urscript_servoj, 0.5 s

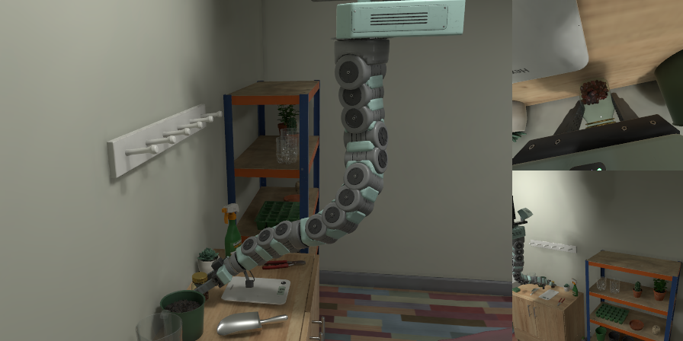R joints 28 -3 -14 19 23 -8 -66, 635 37 47, 82 6 -57, -7 100 0, 59. Torso joints 524. Base. Camera 138 1452 839, 19 -95 -25, -98 -19 -3
servoj([0.4899, -0.0564, -0.2503, 0.3307, 0.4049, -0.1471, -1.1502])
rq_move(117)
set_torso([0.524])
set_base([0.000, 0.000, 0.0000])

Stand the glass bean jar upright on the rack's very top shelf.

servoj([0.5040, -0.1063, -0.4208, 0.4454, 0.0550, -0.2532, -1.1314])
rq_move(140)
